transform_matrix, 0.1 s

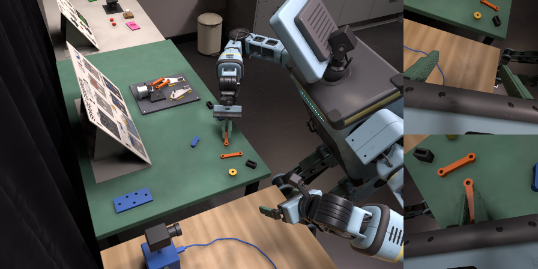R 439 -111 25, 19 68 -71, 96 -27 -1, 12. L 414 307 160, 18 -68 -71, -97 -26 0, 110. Base. Camera 767 759 938, -18 -69 -70, -97 24 1
right matrix: 0.199 0.962 0.188 0.439 0.684 -0.274 0.676 -0.111 0.702 -0.006 -0.713 0.025; gripper: 0.012
left matrix: 0.186 -0.966 0.179 0.414 -0.685 -0.258 -0.681 0.307 0.704 0.004 -0.710 0.160; gripper: 0.110
base: 0.000 0.000 0.000

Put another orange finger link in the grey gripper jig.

right matrix: 0.241 0.943 0.229 0.449 0.671 -0.332 0.663 -0.128 0.702 -0.006 -0.713 0.049; gripper: 0.000
